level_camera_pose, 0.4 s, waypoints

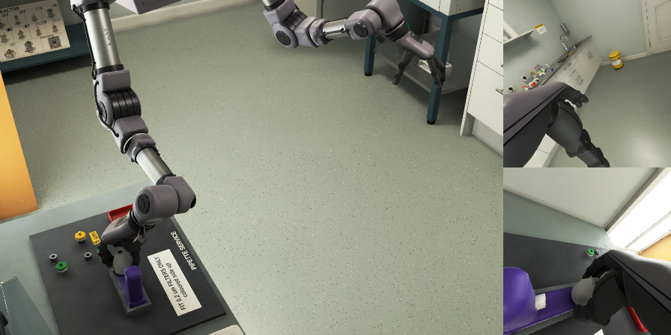R -335 1140 1159, 1 100 -1, -96 1 28, 47, tips 15 16 124, 23 78 125, 5 78 125, -11 40 66, -27 38 59. L 435 929 1626, 6 99 -12, -94 9 32, 96, tips 15 12 123, 26 -105 124, 5 -106 125, -16 -106 122, -40 -102 103. Base. Camera 1990, -1 60 80, 100 2 0
R416785540501600499404501528047t500500500i500500500m500500500r500500500l500500500 L609732657506599488406509532096t500500500i500500500m500500500r500500500l500500500 B500500500

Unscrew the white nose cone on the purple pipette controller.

R416785540500600500428500569047t500499501
